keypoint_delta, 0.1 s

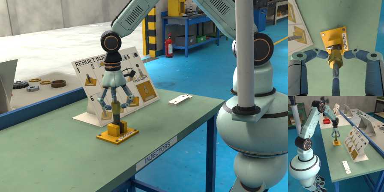R -124 415 1134, 1 100 0, 19 0 -98, 43, tips 0 -29 132, 26 15 132, -26 15 133. Base. Camera 1382, -1 31 95, 100 4 0

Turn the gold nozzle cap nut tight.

R500500500477501479523500521t500506500i496498500m504498500 B500500500
